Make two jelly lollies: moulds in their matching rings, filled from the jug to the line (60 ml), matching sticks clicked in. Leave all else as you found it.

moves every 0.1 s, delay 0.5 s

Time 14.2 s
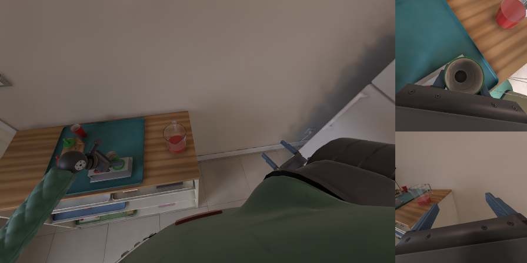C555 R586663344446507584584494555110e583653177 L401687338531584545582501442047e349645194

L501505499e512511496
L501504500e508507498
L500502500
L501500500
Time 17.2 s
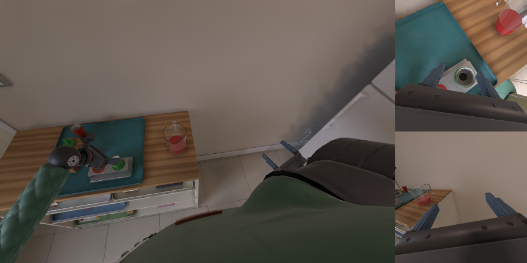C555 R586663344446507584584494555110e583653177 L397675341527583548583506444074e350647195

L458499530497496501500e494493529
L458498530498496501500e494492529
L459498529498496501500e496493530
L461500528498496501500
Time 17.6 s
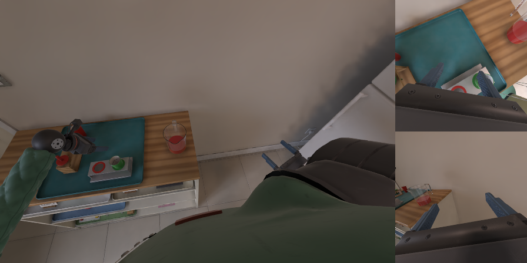C555 R586663344446507584584494555110e583653177 L379669354524586546586504449079e346644208

L462502526498496501500
L466505523497496501500
L470507521497496501500
L471507520498496501500
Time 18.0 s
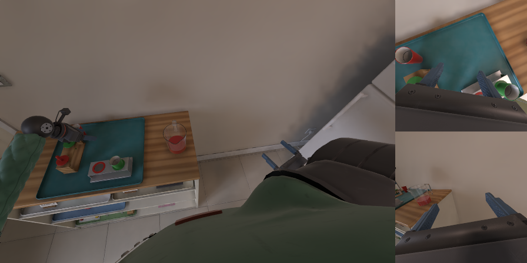C555 R586663343446507584584494555110e583653176 L362669365521587544589502454079e344641218

L473508520498496501500
L474508519499497501500
L478506516e501493522
L485503511
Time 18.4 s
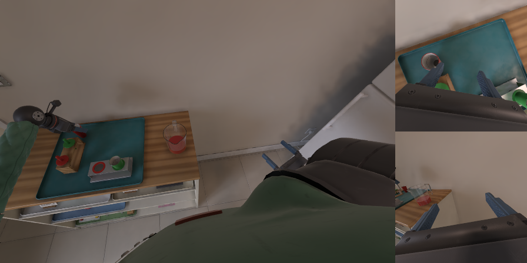C555 R587663343446507584584494555110e583653176 L344671378518589541591500459079e344639232

L491500505
L497499501
L500498500
hold
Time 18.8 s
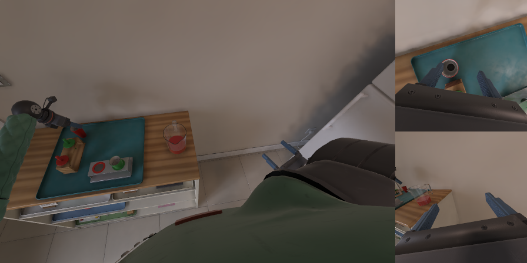C555 R587663343446507584584494555110e583653176 L332676386516590540593500463079e345637242

hold
hold
L501503500
L501509500499500500493
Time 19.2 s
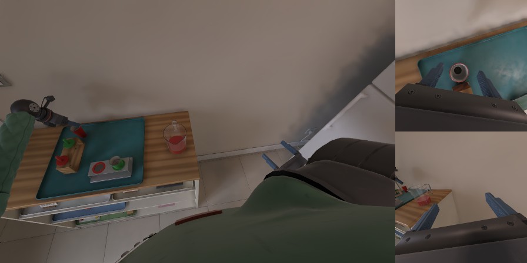C555 R587664343446507584584494555110e583653176 L328677389516590540593500464079e345636244

L502518500
L502523500500499500500
L502525500
L501520500
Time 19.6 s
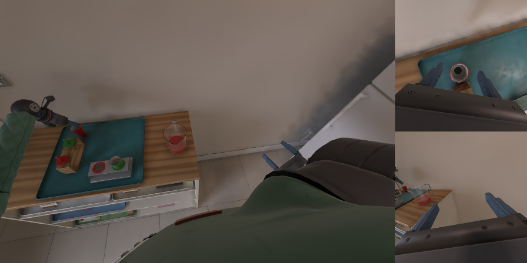C555 R587664343446507584584494555110e583653176 L328678389515590540593500464079e345636244

L501513499
L501507499
L502502500
hold
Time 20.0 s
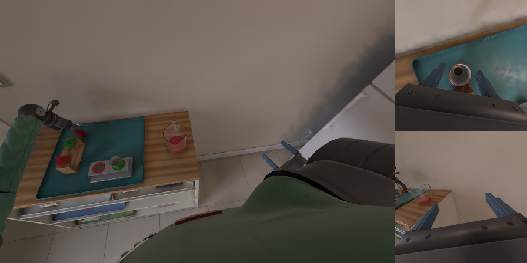C555 R587664343446507584584494555110e583653176 L328688389515591539593500464072e348639245

hold
L501497500500500501476
hold
L501498499500500500500
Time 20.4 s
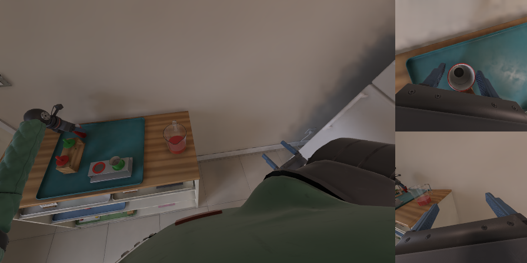C555 R587664343446507584584494555110e583653176 L328692389515591539593500464072e349641245

hold
hold
hold
hold
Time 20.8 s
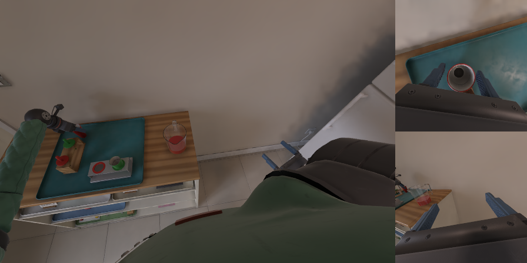C555 R587664343446507584584494555110e583653176 L328692389515591539593500464072e349640245

hold
hold
hold
L501494500
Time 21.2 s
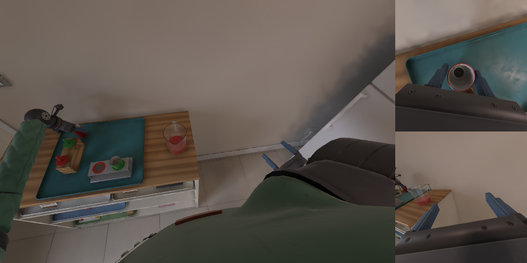C555 R587664343446507584584494555110e583653176 L328692389515591539593500464052e349641245

L502488499
L503478497e493494499
L506469494e490492496
L510462489500501500500e490492491
L515462484500502500500e491494487
L521472477e492498480
L527481470
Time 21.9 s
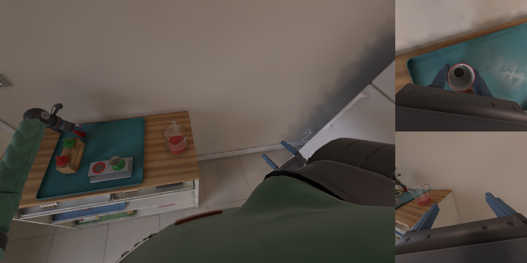C555 R587664343446507584584494555110e583653176 L328689389515591539593500464052e348639244

L532491465500502499500
L534497463
L534499462
L534499462500501500500e498501466
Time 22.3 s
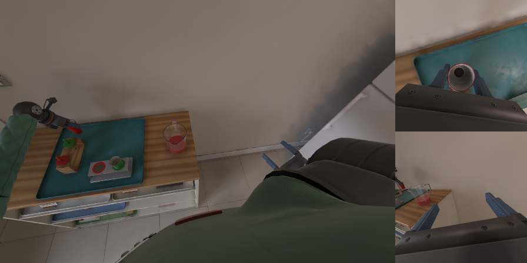C555 R587663343446507584584494555110e583653176 L333674384515591539593501463052e343637237

L535499462500502500500e497499466
L534500463e499500468
L532501465499502500500e500500470
L529502468
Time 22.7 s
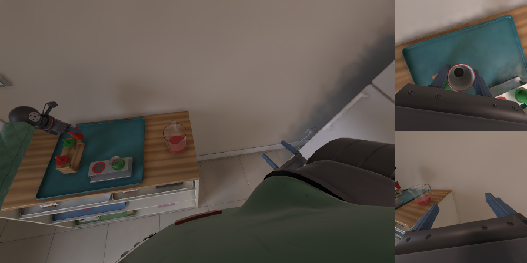C555 R587663343446507584584494555110e583653176 L346671369516591539592500462052e342639221

L528503470
L526504472500501499500
L523504474e506504477
L521504476500501500500e516515479
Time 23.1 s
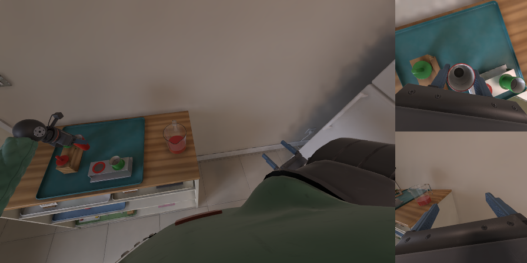C555 R586663343446507584584494555110e583653177 L360671353516591539592501460052e341639207

L518503481e520519484
L512501488e517516490
L506500495e513512496
Le511510499
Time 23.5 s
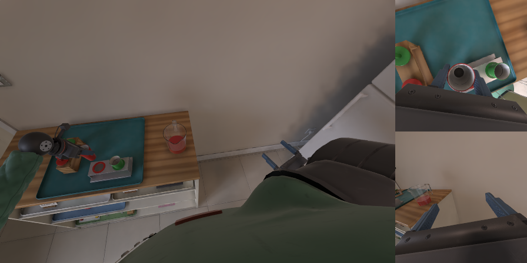C555 R586663344446507584584494555110e583653177 L371673341517591538591500459052e343639196

hold
hold
hold
hold
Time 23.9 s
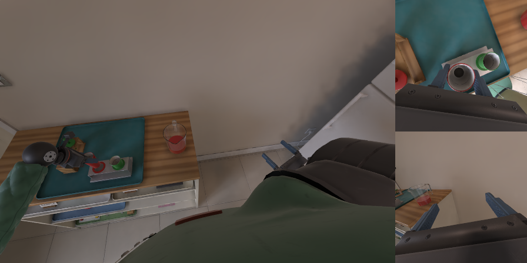C555 R586663344446507584584494555110e583653177 L377675334518591538591500458052e350646191

L501500499e506506500
L501503499e513512499
L502508499501500501500e520518499
L502512499e526522499
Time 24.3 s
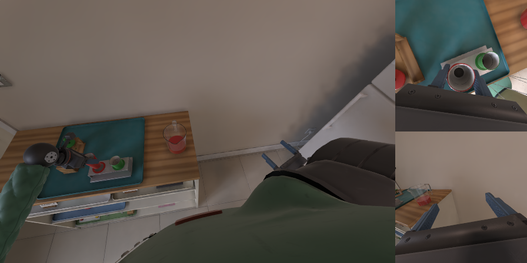C555 R586664344446507584584494555110e583653177 L377675334518591538591500458052e352648191

L501516499e529523499
L501518500e521515499
L501519500
L501517499
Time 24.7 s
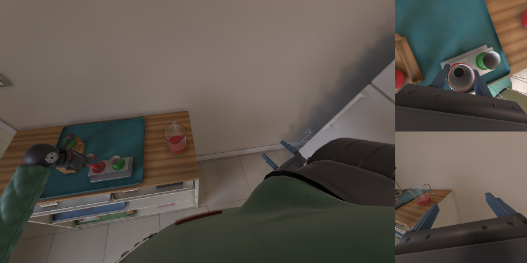C555 R586663344446507584584494555110e583653177 L377677334518591539591500458052e357652190

L501510499
L501504499
L501500500
hold
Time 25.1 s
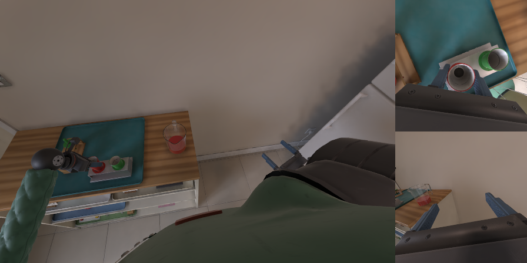C555 R586664344446507584584494555110e583653177 L377686334517591539591501458052e365659189

hold
R494499504500498500500 L501498500500500500522
R485499509500495500484 L501497499
R473500516499491499500 L501493499
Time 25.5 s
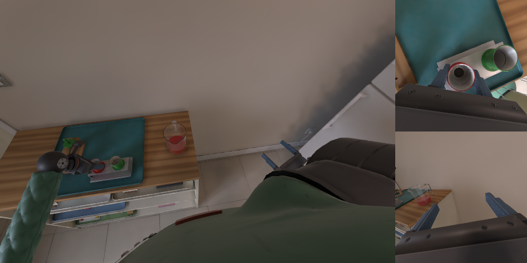C555 R586663344446507584584494555110e583653177 L377689334517591539591501458052e367660189

R462501522498487499472 L501487500
R456500526498485499500 L497480503500498500500
R455500526498485499487 L492476507501495500500e508508510
R455500525499485498500 L485478512502491500500e527521517
R454500525499485498488 L478483517503486500490e540530525
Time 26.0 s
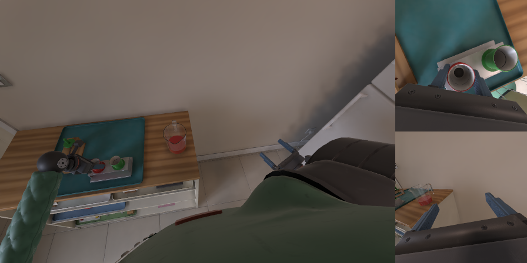C555 R583663346443507582582494557110e585654179 L377689334517591539591501458052e367660189

R453499526498484498500e523518556 L472486520503484501500e546531533
R454499526498484499487e520517560 L470487521503483501500e548529540
R455499526498485499500e517515563 L469487522503482500500e549524545
R454500526498485498489e514514566 L469487522503482500492e548520550
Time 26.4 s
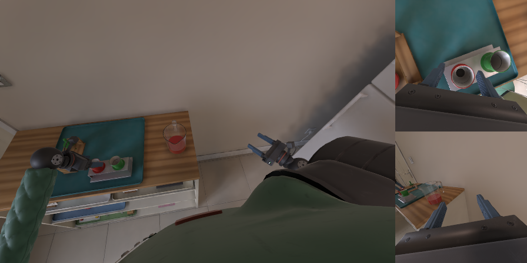C555 R562664358426511566566494575069e602661198 L374680336515590541593501462074e371663193

R455500525499485498500 L469487522503482501500e545515552
R456500524499485499495 L469487521503482501500e544510554
R457502523498485499500 L469487520504483501500e542505557
R459504522498485498500 L469487520504483501491e540500559
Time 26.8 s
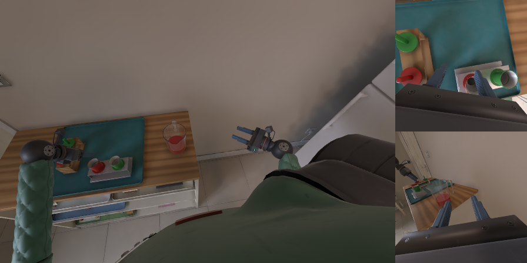C555 R541664369413514547547495588044e610668223 L362675344505588547599502485064e390675209

R459506522499484498500 L468488521503482501500e539495563
R461508521499484498500 L469487521503482501495e535490563
R461509520498485498500 L469487520503483501500e533486562
R461509519498486498500 L471488517503484501500e529482559
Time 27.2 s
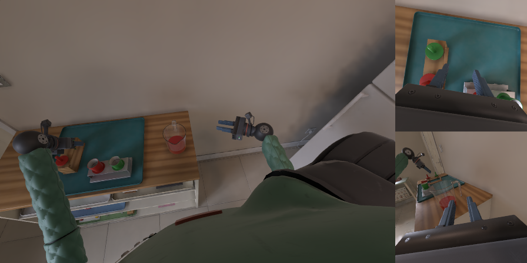C555 R521665379405516526526496597028e611673249 L348670353493586550599502511056e409680230

R462510514499488499500 L477490513502487501500e521483546
R467512508500491499500 L486493507501492501500e511488529
R470514501 L493495502501496501500
R473515497
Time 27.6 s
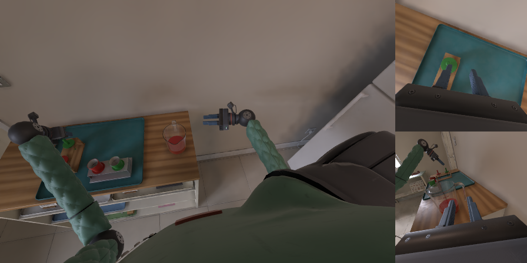C555 R503669389402519503502498600028e607674275 L335665362480583551593501536042e424676256

R479512495500500500500
R488506498
R494503499 L500499500
R498501499
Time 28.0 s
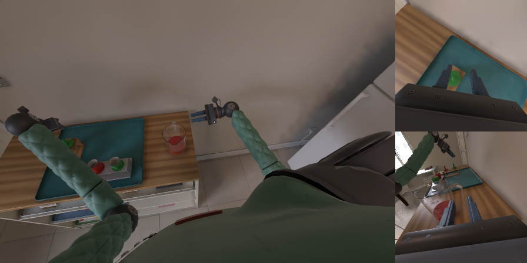C555 R490674394403520487487500599028e599675288 L327662366472582549587500550042e431672267

hold
hold
hold
hold
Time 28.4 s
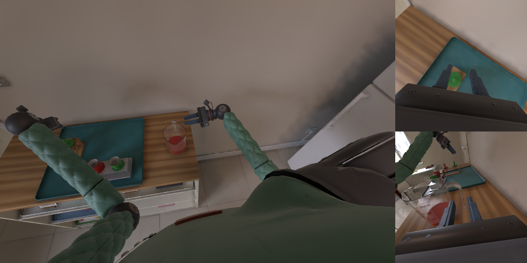C555 R481679394403520486485500599028e593677290 L327662367470582549586500551042e431672269

L499499498
R500497498 L498499498
L498500498
L498499498
L499499498
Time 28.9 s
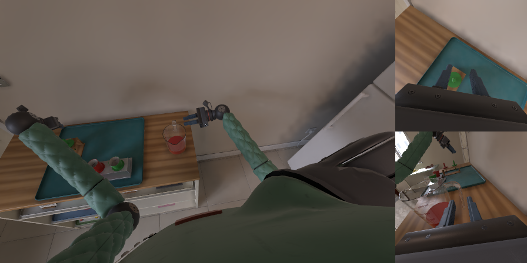C555 R480680393403521486486500599028e593677289 L327662367470582549586500551042e431672268

hold
R499498498
R496499498
R493502498
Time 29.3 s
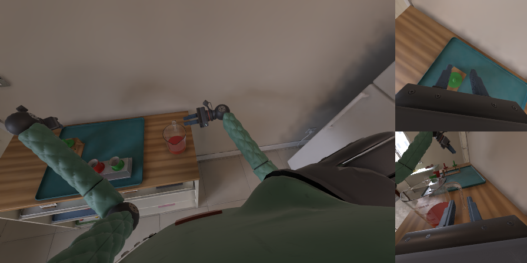C555 R480679393403521486486500599028e594677289 L326662367471582549586500551042e431672268

R488505497500501499500
R482507496
R478508495500501500500
R476507495
R477505495
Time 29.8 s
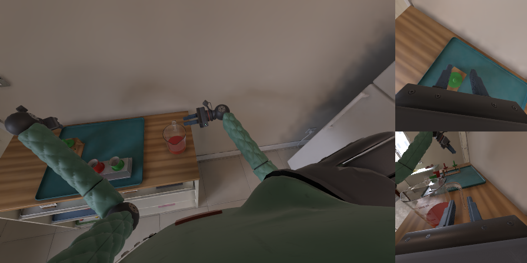C555 R479680393403521486486500599028e593677289 L326662367470582549586500551042e431672268

R481503496
R485502497
R491500498
hold
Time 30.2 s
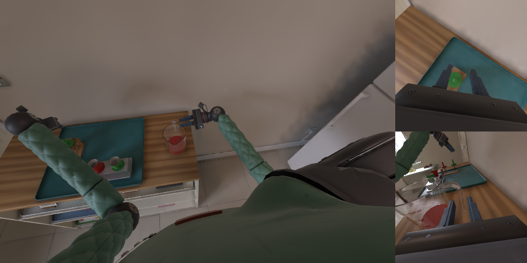C555 R472683392403521487487500599028e587678289 L326662367470582549586500551042e431672268

hold
R500498499500500500472
hold
hold
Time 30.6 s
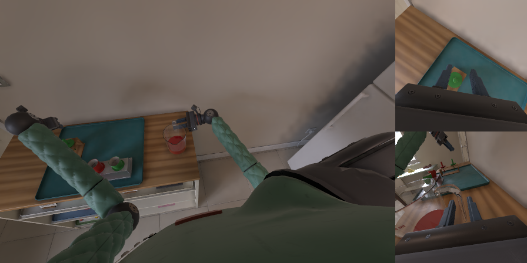C555 R464685391403521487487500599028e583679289 L326662367470582549586500551042e431672268

hold
hold
hold
hold
hold
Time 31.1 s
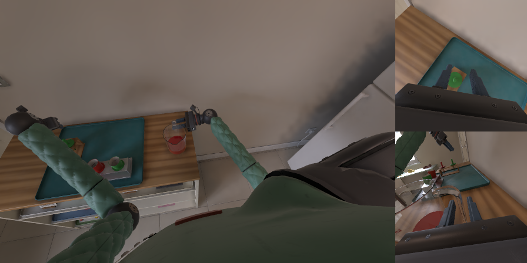C555 R464685391403521487487500599013e583679290 L326662367470582549586500551042e431672268

R500497499
R500494499
R498490498502500500500
R496485498502501500500
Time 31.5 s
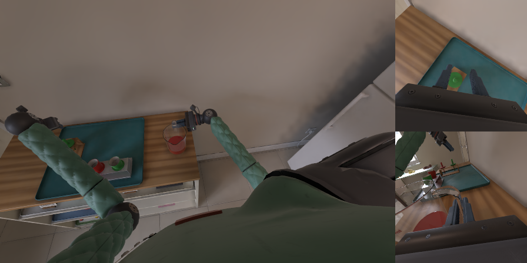C555 R464685391403521487487502599010e583679290 L326662367470582549586500551042e431672268

R492480497503501500500
R486476494504501500500
R478475492506502500500e485503502
R472474491508503500500
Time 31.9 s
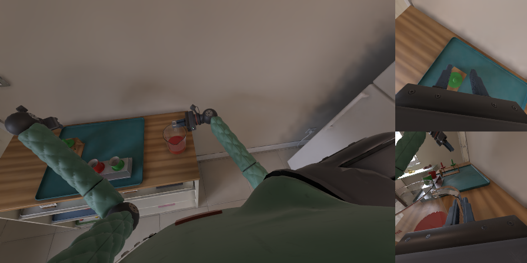C555 R464684391403521487487500599010e583679290 L326662367470582549586500551042e431672268

R467475490510503500500
R464476489511503500500
R463479488512503500500
R462479488512504501500
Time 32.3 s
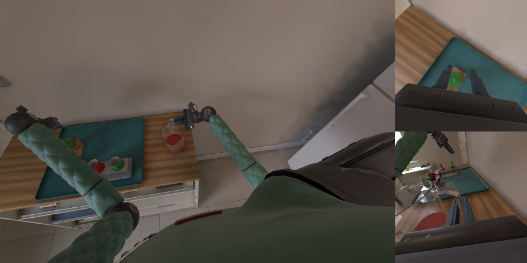C555 R460678390403522490488494599010e583679290 L326662366470582549586500551042e431672268

R462480488512504501500
R461482487512503500500
R460483487513503500500e467503497
R461484487513504500500
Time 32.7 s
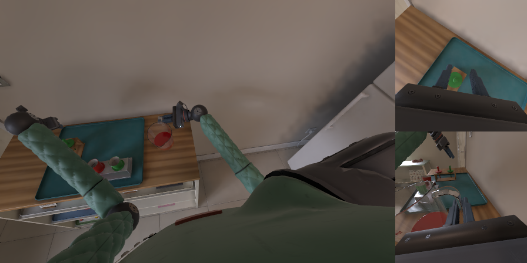C555 R445667386403523500494475597010e574681288 L326662366471582549586500551042e431672268

R460485487512504500500
R463487488512504500500
R467491489512503500500
R471494490511503500500
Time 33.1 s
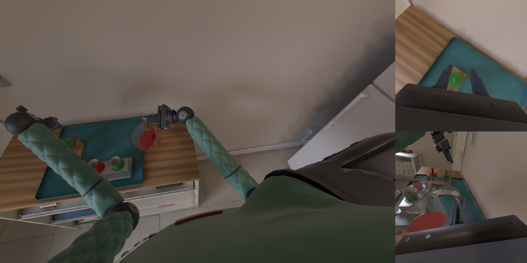C555 R428659381403522510499455590010e562683286 L326662366471582549586500551042e432672268

R478497493509502500500
R484499494507502500500
R490499496505501501500
R494499497502501501500
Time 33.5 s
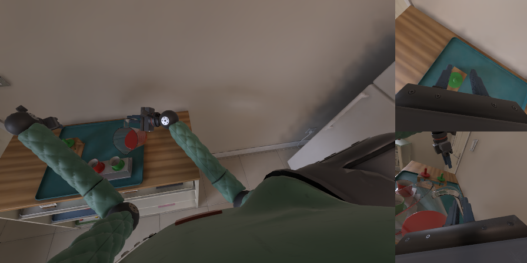C555 R411654376404518520504438578010e550684282 L327662367471582549586500551042e432672268

hold
R501499499500500500500
hold
hold
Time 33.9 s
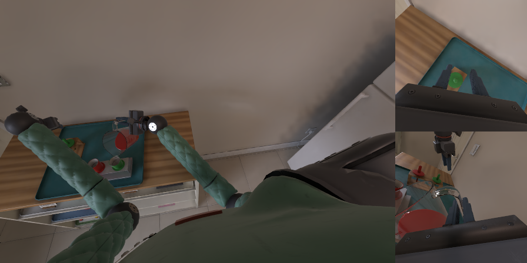C555 R402654373405515526507427568010e545684280 L327662367471582549586500551042e432672268

hold
hold
hold
R503498499
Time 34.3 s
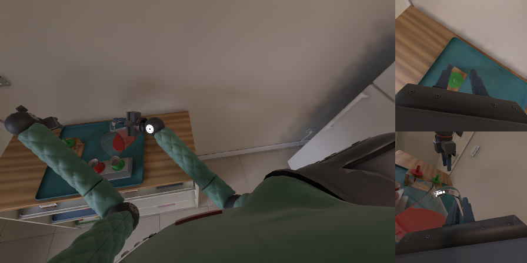C555 R400654373405515526507426567010e544684280 L327662367471582549586500551042e432672268

hold
hold
R502497500
hold
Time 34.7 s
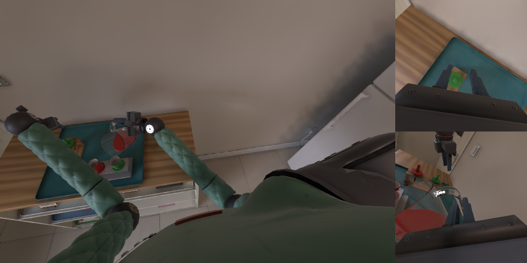C555 R400654373405515526507426567010e544684280 L327662367471582549586500551042e432672268

hold
R501498499
hold
hold
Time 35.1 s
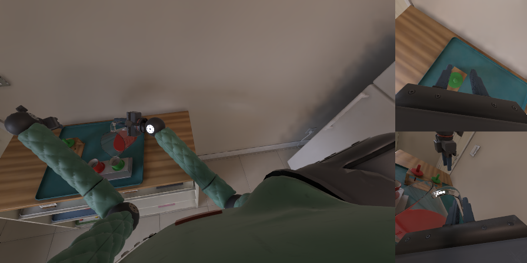C555 R401654373405515526507426567010e545684280 L327662367471582549586500551042e432672268

hold
hold
hold
hold
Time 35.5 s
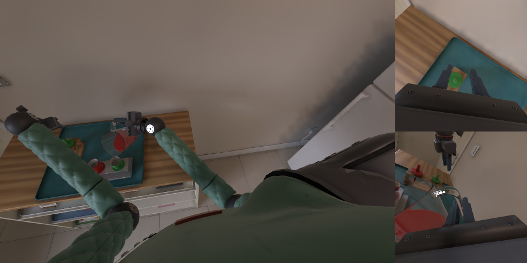C555 R401654373405515526507426567010e545684280 L327662367471582549586500551042e432672268

hold
R501497499501500500500
R501496498
R502494496502500500500
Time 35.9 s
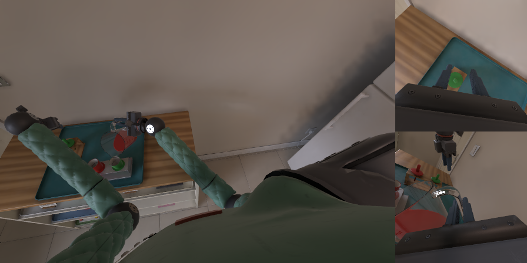C555 R401654373405515526507426567010e545684280 L327662367471582549586500551042e432672268

R502493495504500500500
R501493494506500500500
R501492493506500500500
R501491493505500500500
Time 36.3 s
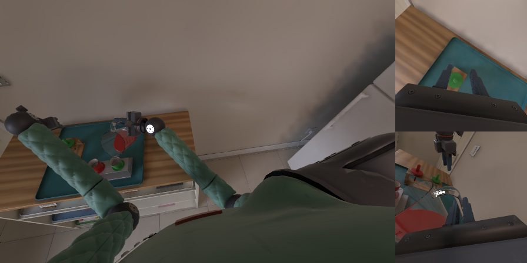C555 R401654373405515526507425566010e545684280 L327662367471582549586500551042e432672268

R501492493505500500500
R501494494505500500500
R501494495504500500500
R501494496503500500500
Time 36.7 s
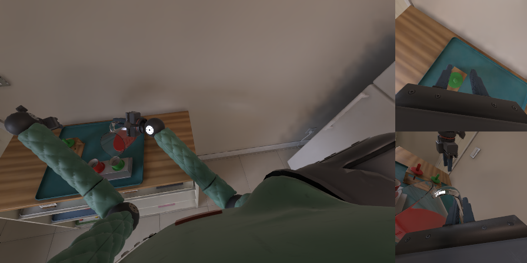C555 R401652371405513528506421560010e546684279 L327662367471582549586500551042e432672268

R501494496503500500500
R501494497502500500500
R501494497502500500500
R501495497502500500500
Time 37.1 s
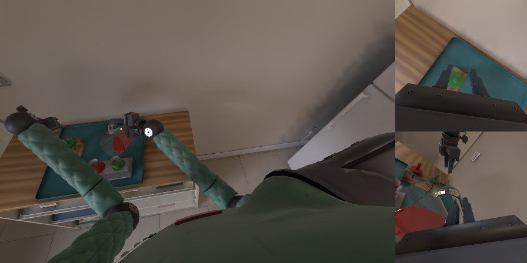C555 R401650369405512529506416555010e547684279 L327662367471582549586500551042e432672268

R501496497502500500500
R501496497
R502497498501499500500
hold
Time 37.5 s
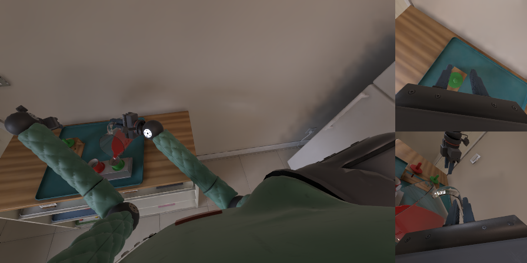C555 R400648368405511529505414550010e547684278 L327662367471582549586500551042e432672268

hold
hold
hold
hold
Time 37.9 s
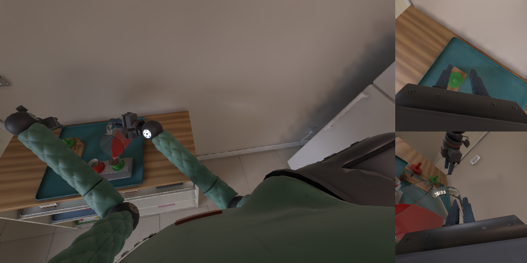C555 R400648367405511530505413548010e547684278 L327662367471582549586500551042e432672268

hold
hold
hold
hold
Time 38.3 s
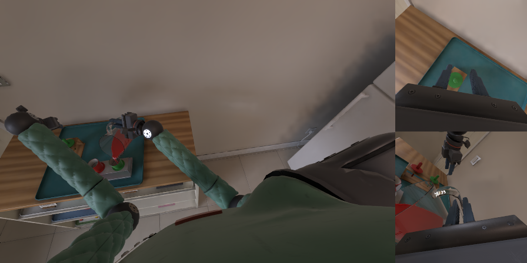C555 R400648367405511529504412548010e548684279 L327662367471582549586500551042e432672268

hold
hold
hold
hold
